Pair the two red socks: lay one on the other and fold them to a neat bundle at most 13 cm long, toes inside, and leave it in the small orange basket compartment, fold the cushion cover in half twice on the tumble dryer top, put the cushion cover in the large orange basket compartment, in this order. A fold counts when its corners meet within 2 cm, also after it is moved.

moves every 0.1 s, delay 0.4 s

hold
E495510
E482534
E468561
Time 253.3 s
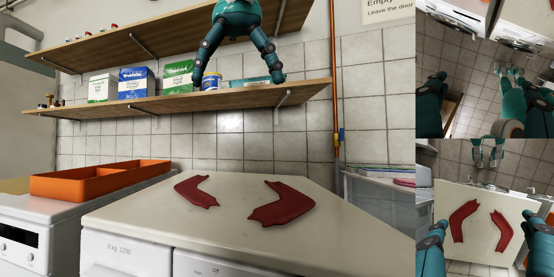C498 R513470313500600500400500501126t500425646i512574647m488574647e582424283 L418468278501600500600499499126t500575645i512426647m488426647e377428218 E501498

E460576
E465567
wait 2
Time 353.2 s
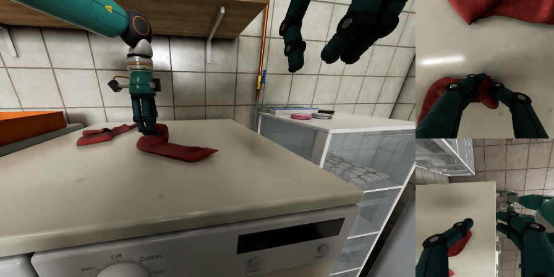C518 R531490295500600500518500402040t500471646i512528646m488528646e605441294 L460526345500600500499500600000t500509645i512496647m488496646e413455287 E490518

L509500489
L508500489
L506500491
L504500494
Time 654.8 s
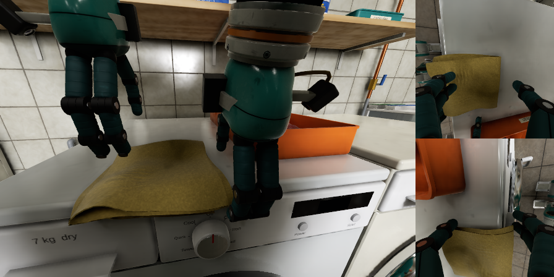C518 R509528295494593537516538409097t500442646i512557646m488557647e549411292 L467510302495597526483474595101t500559646i512441646m488442647e395463278 E490518

L475501495
L486500498
L495500500
hold
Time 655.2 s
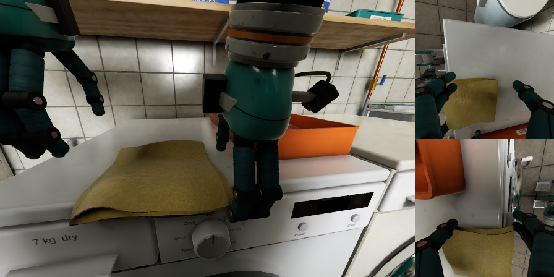C518 R509528295494593537516538409097t500442646i512557646m488557647e549411293 L451511300496597523483477596101t500559646i512441646m488442647e381461265 E490518

hold
hold
R499503500
R498505501e502509508
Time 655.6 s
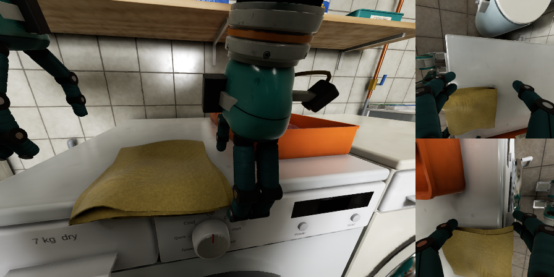C518 R509528295494593537516538409097t500442646i512557646m488557647e549411292 L447510299496597522483477596101t500559646i512441646m488442647e378461261 E490518

R498504504e506511510
R499502507e508508508
R499500507e509506506
R498498507e510505505
R498495506e510502502
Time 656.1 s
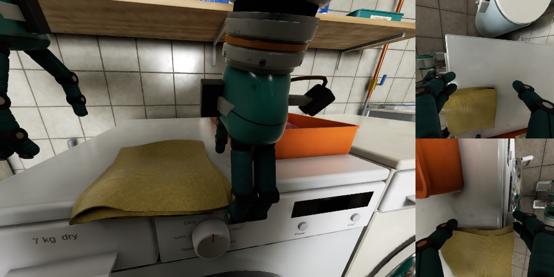C518 R508529295494593537516537409097t500442646i512557646m488557647e550414295 L447510299496597523483477596101t500559646i512441646m488442647e378461261 E490518

R499491504e511498500
R500489502e512497499
R500489501e511497498
R500491502e512499499
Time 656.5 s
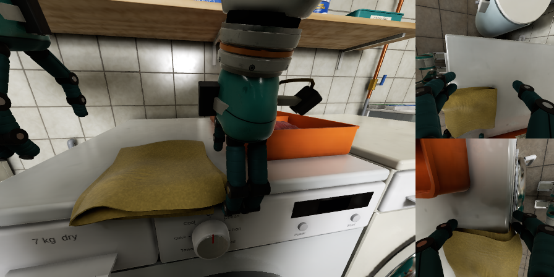C518 R508529298494593537516537409097t500442646i512557646m488557647e554416297 L447511299496597523483477596101t500559646i512441646m488442647e378461261 E490518

R500490503e512500499
R500490503m500499500e512500500
R499491504e511501501
R499494504e509503502
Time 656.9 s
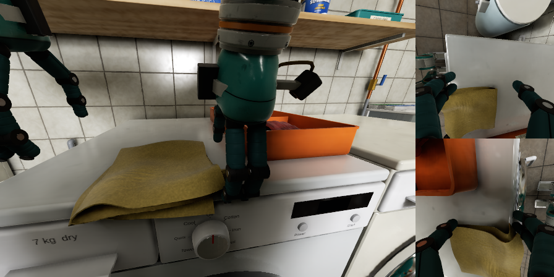C518 R507524299493593537516538409098t500442646i512557646m488557647e559415296 L447511299496597522483477596101t500559646i512441646m488442647e378461261 E490518

R500495504e508503502
Re505502501
hold
hold
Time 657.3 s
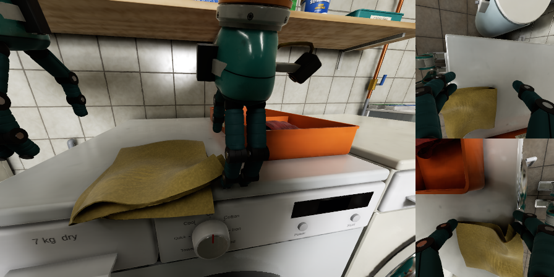C518 R507520301493593537516538409097t500442646i512557646m488557647e564415297 L447511299496597523483477596101t500559646i512441646m488442647e378461261 E490518

hold
hold
hold
R498500501
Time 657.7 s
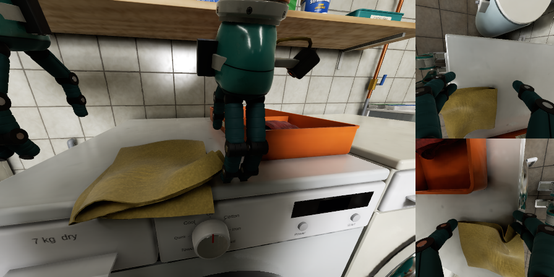C518 R507519301493593537516538409097t500442646i512557646m488557647e565416297 L447510299496597523483477596101t500559646i512441646m488442647e378461261 E490518

R495500502
R493501502
R493501502
R493500501
R493500501
R492500500
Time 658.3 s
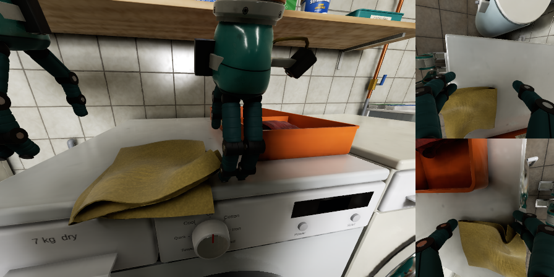C518 R506519302493593537516538409097t500442646i512557646m488557647e563416297 L447510299496597523483477596101t500559646i512441646m488442647e378461261 E490518

R492500500
R492500500
R493500500
R494500500
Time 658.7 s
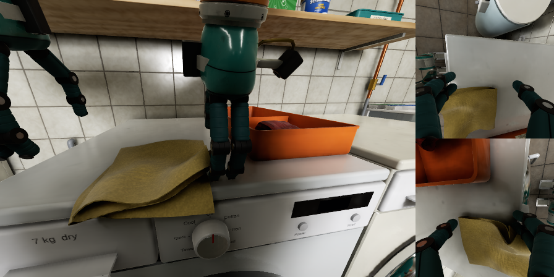C518 R503520302493593537516538409097t500442646i512557646m488557647e560416298 L447510299496597523483477596101t500559646i512441646m488442647e378461261 E490518

R494500500
hold
hold
hold
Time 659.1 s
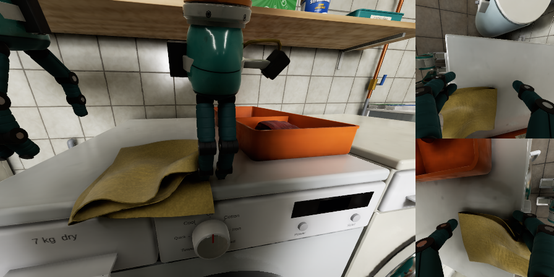C518 R499520302493593537516538409097t500442646i512557646m488557647e557417298 L447510299496597523483477596101t500559646i512441646m488442647e378461261 E490518

hold
R500501501 L508502500500500501500
R500502502 L516505500500500502500
R500503502 L521507501500500503500
R500503502 L522509501501500503500
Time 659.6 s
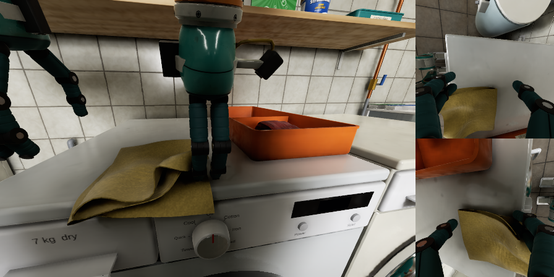C518 R498520302493593537516538409097t500442646i512557646m488557647e557417298 L447510299496597523483477596101t500559646i512441646m488442647e378461261 E490518

R499503502 L518510500501500503500
L514511500501500502500
R500502501 L511512501501500502500
L508511501
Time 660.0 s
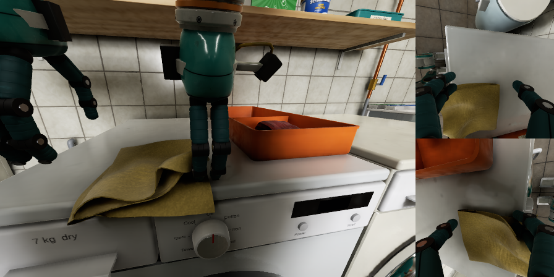C518 R498521303493593537516538409097t500442646i512557646m488557647e556418298 L454513299493597523484476596101t500559646i512441646m488442647e386464270 E490518

L506509501500500501500
L505507501
L505507501
L504507501
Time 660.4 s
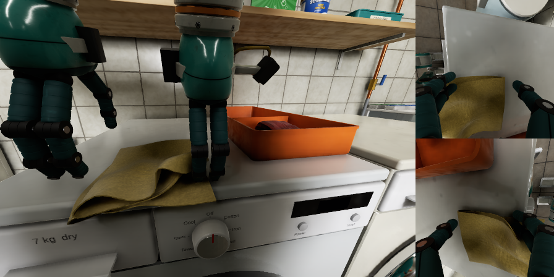C518 R498521303493593537516537409097t500442646i512557646m488556646e557418299 L460518299489596524485474595101t500559646i512441646m488442647e392467276 E490518

L503506501
Rm500500501 L502504501
L500502500
L497502500
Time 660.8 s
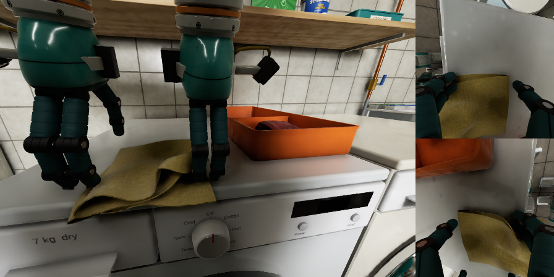C518 R498521303493593537516537409097t500442646i512557646m488556646e557418299 L462521300488596524485474595101t500559646i512441646m488442647e394469277 E490518

L496502500
L495502499
Rm500501500 L494502499
L494502499
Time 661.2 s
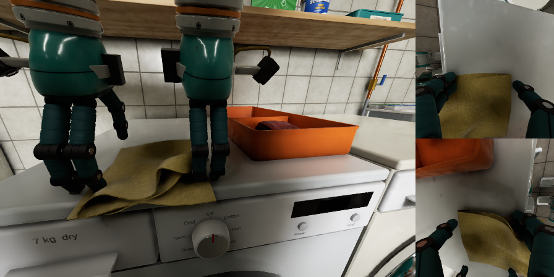C518 R498521303493593537516537409097t500442646i512557646m488556647e557418299 L463522300489596524485474596100t500559646i512441646m488442647e394470277 E490518

L494502499
L494502499
L494502499m500499500
L494502499
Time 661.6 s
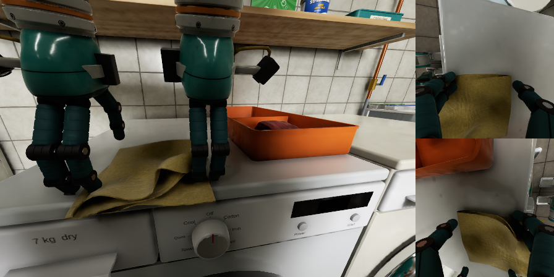C518 R498521303493593536516537409097t500442646i512557646m488556647e557418299 L461522300489596524485475596100t500559646i512441646m488442647e392470276 E490518

L494502499
L494501499
hold
hold
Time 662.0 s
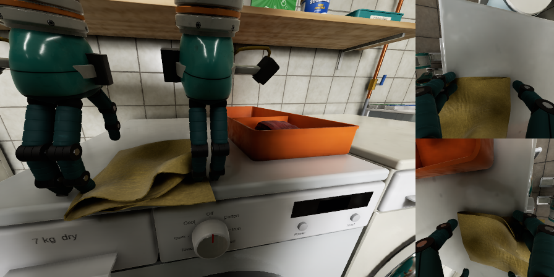C518 R498521304493593537516537409097t500442646i512557646m488556647e557418299 L459522299489597524484475595100t500559646i512441646m488443647e390469275 E490518

hold
Lm500498500
R500501500
R500498500
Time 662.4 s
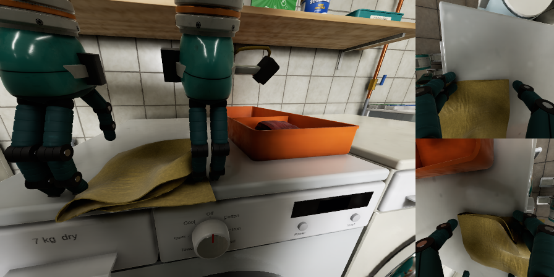C518 R498521304493593537516537409097t500442646i512557646m488556647e557418299 L457522299489596524485474595100t500559646i512441646m488442647e389469274 E490518

R501496498500500500500
R502496495
R504498493499500499500
R505499492498500499500
R505500491m500499500
R505501491498500500500
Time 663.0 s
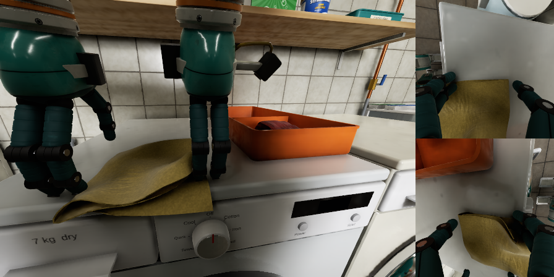C518 R498520302493593536516537409097t500442646i512557646m488557647e557417298 L457522299489596524485475596100t500559646i512441646m488442647e389469274 E490518

R505502491497500500500
R505503491497500499500e501498499
R505503491497500499500e500498499
R505502490497500499500
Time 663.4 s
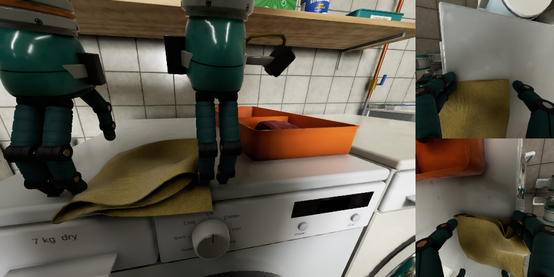C518 R501520298494594534516535408097t500442646i512557646m488557647e559416298 L457522299489596524485474596100t500559646i512441646m488442647e389469274 E490518

R507502490496500500500 L499500500
R508503491496500500500 L499496500500500499500m500499500
R510503495496500499500 L499491500501500498500
R514504503497500499500 L499488500501500498500m500501500
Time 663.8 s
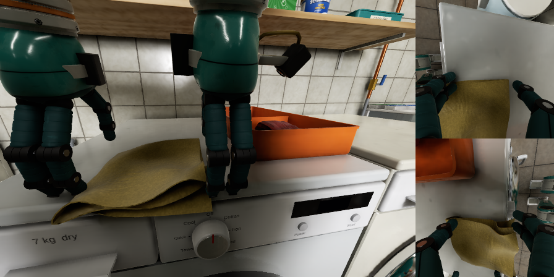C518 R503521294495595530517530406097t500442646i512557646m488557647e559416297 L457522299489596524485474595101t500559646i512441646m488442647e389469273 E490518

R516505508497500499500 L496486500500500498500e492488493
R515506509 L490484500499500497500
R511504507499500500500 L485483499499500497500
L485486499498500497500
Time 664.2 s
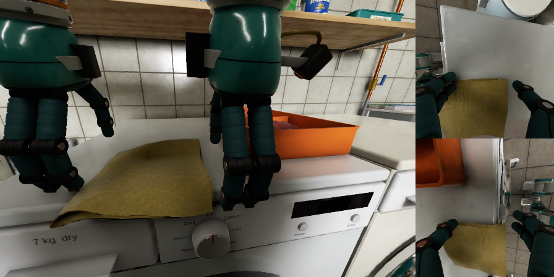C518 R508522292496597525517525405097t500442646i512557646m488557647e565417298 L457519299491597525484474595101t500559646i512441646m488441647e388468272 E490518

L489490500
L495496500
hold
L500500500
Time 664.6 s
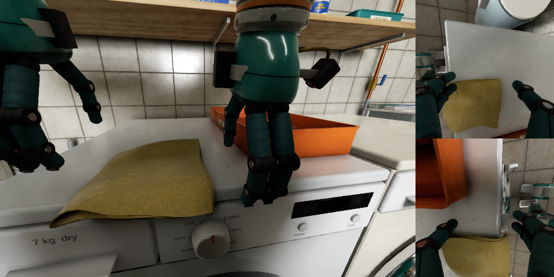C518 R512524295496597522517523404097t500442646i512557646m488556647e571419298 L452512298495597523483477596100t500559646i512441646m488442647e382462266 E490518

R500500500
L504500504
L512501511499500499500
L518501517
L522500520499500500500
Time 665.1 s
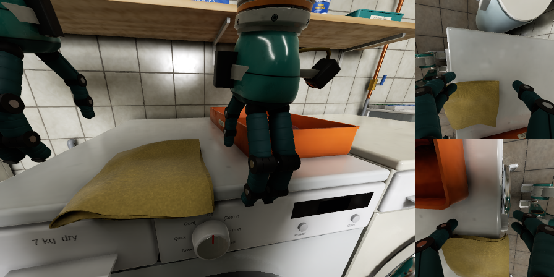C518 R512524295496597522517523404097t500442646i512557646m488556647e571419298 L450511298496597522483477596100t500559646i512441646m488442647e381462264 E490518

L524500522498500500500
L525501522
L523502521499500499500
L520505520
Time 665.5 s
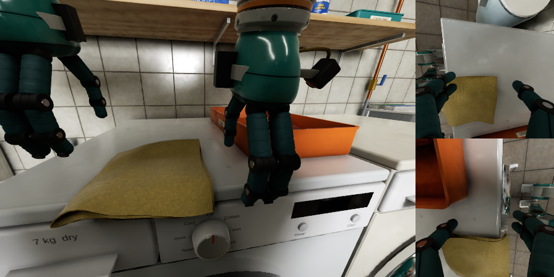C518 R512524295496597522517523404097t500442646i512557646m488556647e571419298 L456511304496598521483479596100t500559646i512441646m488442647e388463272 E490518

L519508518499500500500
L518509517
L515510514
L509512509500500499500
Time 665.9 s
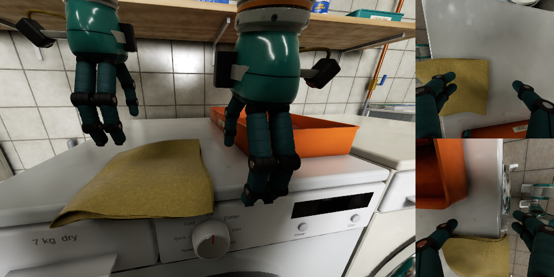C518 R512524295496597523517523404097t500442646i512557646m488556647e571419298 L466512313497598518483481597100t500559646i512441646m488442647e398465280 E490518

L505513505
L502514502
L501512500
L500509500
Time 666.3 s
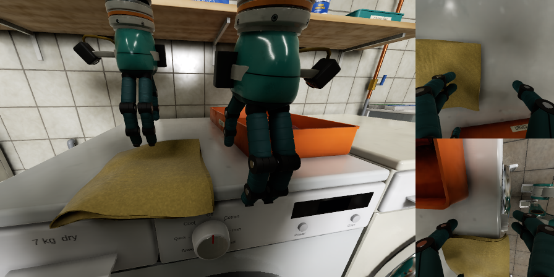C518 R512524295496597522517523404097t500442646i512557646m488556647e570419298 L474517320496598517483482597100t500559646i512441646m488442647e405468284 E490518

L500506500
L500506500
L500504499
L500502496
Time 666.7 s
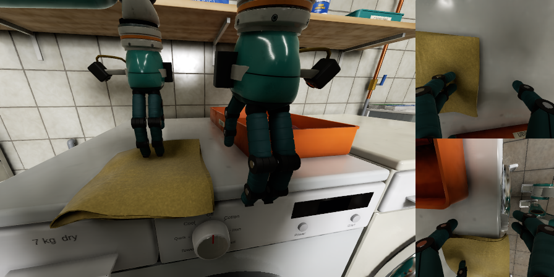C518 R512524295496597522517523404097t500442646i512557646m488556647e571419298 L475522321497598517483483597100t500559646i512441646m488442647e406471285 E490518

L501502494i500501501
L501501494
L501501493
L501502492i500499500m500498500e499497500
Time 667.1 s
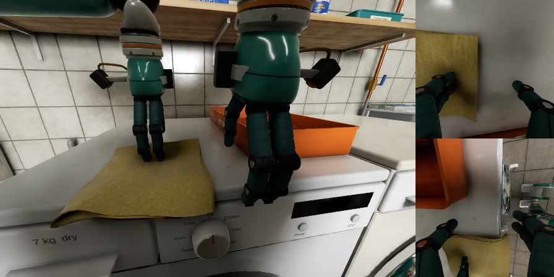C518 R512524295496597523517523404097t500442646i512557646m488556647e571419298 L475524320497598517483483597100t500559646i512442646m488442647e405472284 E490518

L501502492i500498500
L501502493i500497500m500498500
L501502493
L500502492i500496500m500498500
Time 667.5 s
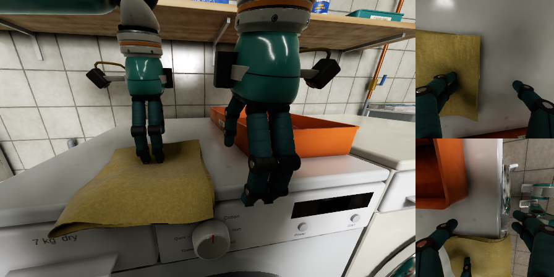C518 R512524295496597522517523404097t500442646i512557646m488556647e571419298 L475524317497598517483483597098t500559646i512444647m488443647e405471284 E490518

L500502492
L501502492
L501502493i500496499
L501502493
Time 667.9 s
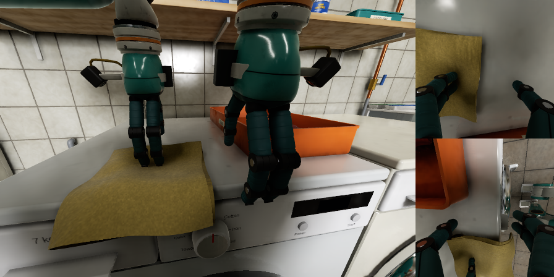C518 R512523295496597523517523404097t500442646i512557646m488556647e571419298 L476523315497598517483483597099t500559646i512444647m488442647e405471284 E490518

L500502495m500499499
hold
L500502499
hold
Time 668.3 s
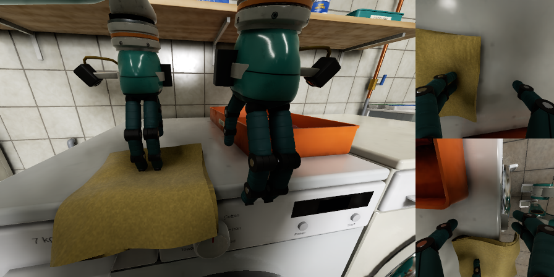C518 R512523295496597522517523404097t500442646i512557646m488556647e571419298 L476523312497599517483483597100t500559646i512442647m488442647e404471284 E490518

hold
hold
Li500498500m500500501
hold
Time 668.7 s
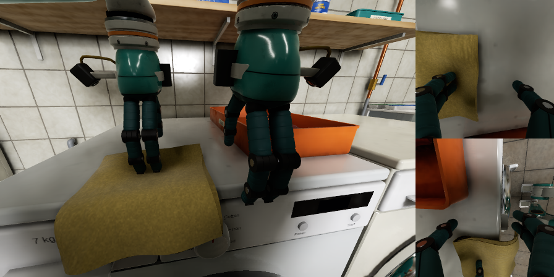C518 R512523295496597522517523404097t500442646i512557646m488556647e571419298 L476523311497599517483483597101t500559646i512441646m488441646e404471284 E490518

hold
Li500499500m500501500
hold
hold
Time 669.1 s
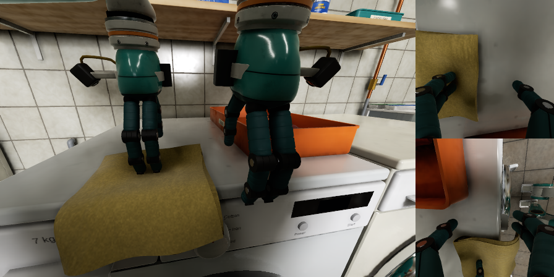C518 R512523295496597522517523404097t500442646i512557646m488556647e571419298 L476523311497599517483483597101t500559646i512441646m488441646e404471284 E490518

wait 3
Li500499500
hold
L500502498
L500502496
L501502494i500499500m500501501
L501502492
L501502491
L501502492500500501500m500499500
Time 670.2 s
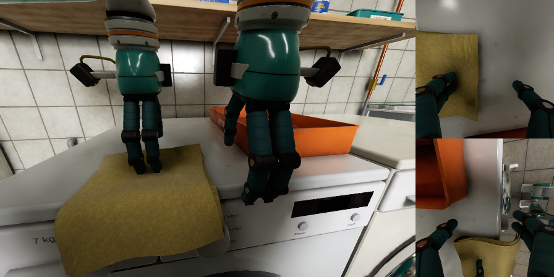C518 R512523295496597522517523404097t500442646i512557646m488556647e571419298 L476523310497599517483483597100t500559646i512442646m488442646e404471284 E490518

L501502492i500498500
L501502492
L500502492m500497500
L500502493
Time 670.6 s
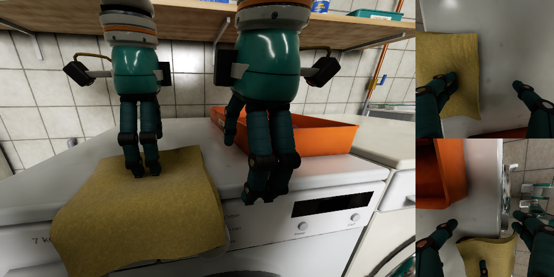C518 R512523295496597523517523404097t500442646i512557646m488556647e571419299 L477523307497599517483483597099t500559646i512443647m488444647e404471284 E490518

L500502496m500496499
Lm500496499
L500502499m500495499
hold
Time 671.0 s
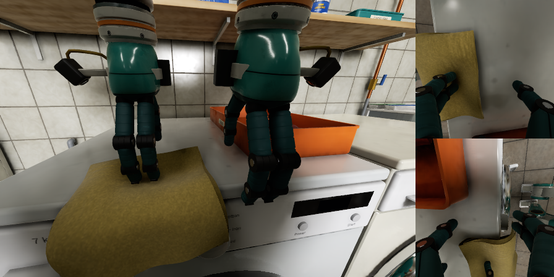C518 R512523295496597522517523404097t500442646i512557646m488556647e571419298 L477523304497599517483483597099t500559646i512442647m488444647e405471284 E490518

hold
hold
hold
Li500500501
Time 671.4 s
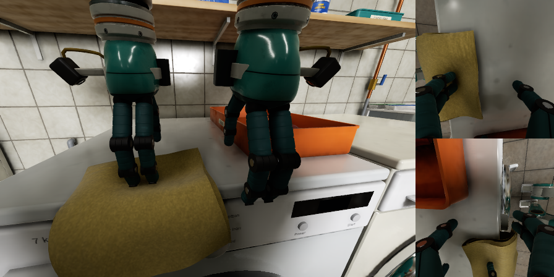C518 R512523295496597522517523404097t500442646i512557646m488556647e571419298 L478523303497599517483483597100t500559646i512441647m488443647e405471284 E490518

hold
Li500501501
Li500501500
hold
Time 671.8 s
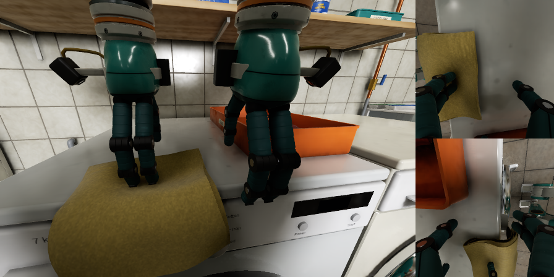C518 R512523295496597522517523404097t500442646i512557646m488556647e571419298 L478523303497599517483483597100t500559646i512441646m488442647e405471284 E490518

hold
Lm500499500
Li500501500
hold
Lm500499500
Lm500501500
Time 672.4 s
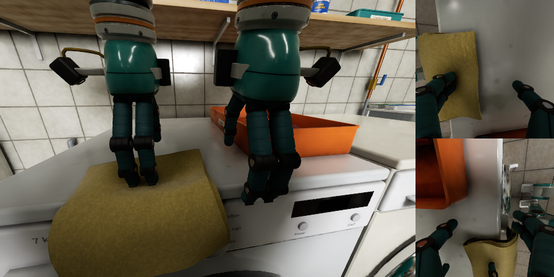C518 R512523295496597523517523404097t500442646i512557646m488556647e571419299 L478523303497599516483483597101t500559646i512442647m488441646e405471284 E490518

hold
Li500501500
Li500501500
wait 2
L499502503
L498502506
L498501509m500501501
L498501510500500500500m500502501
L498502510i500502501
L498502510i500502501m500503501
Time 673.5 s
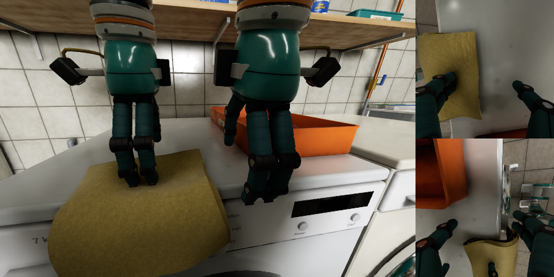C518 R512523295496597523517523404097t500442646i512557646m488556647e571419299 L478524304497599516483483597101t500559646i512441646m488441646e405471284 E490518

L498501510i500502501m500504501
L497502511
L497502511500500500500
L497502511m500504501
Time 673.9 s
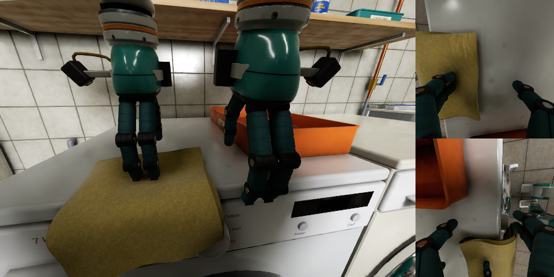C518 R512523295496597523517523404097t500442646i512557646m488556647e571419298 L477524308497599515483484597101t500559646i512441646m488440646e405471284 E490518

L498502510i500502500m500504500
L498501510m500504500
L498501510
L498501510i500502500
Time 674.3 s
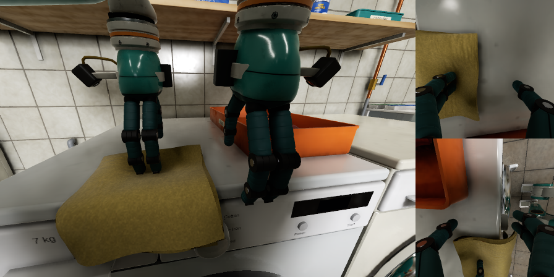C518 R512523295496597523517523404097t500442646i512557646m488556647e571419299 L476524312497599514483485597101t500559646i512442647m488441647e405471284 E490518

L498501510500500500500
L498502511
L498501510m500501500
L498501510i500500501
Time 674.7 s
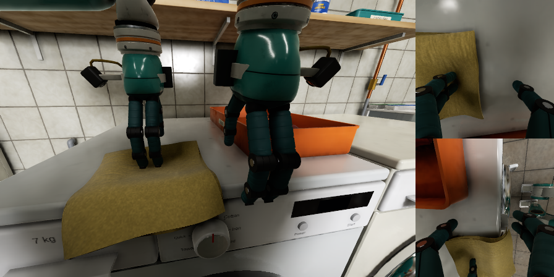C518 R512523295496597523517523404097t500442646i512557646m488556647e571419299 L475524316497599514483485597099t500559646i512443647m488443647e405471285 E490518

L499501509
L499501507500500500500m500500501
L499501504
Li500503500m500499500
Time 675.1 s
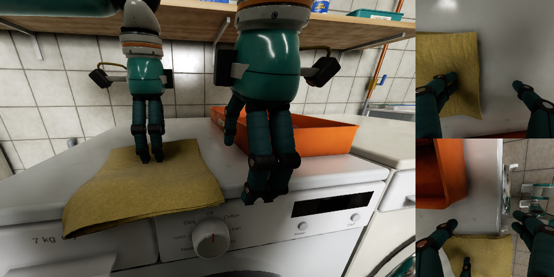C518 R512523295496597523517523404097t500442646i512557646m488556647e571419298 L475524320497599513483486598099t500559646i512443646m488443647e406471285 E490518

L500501501
hold
hold
L500501500
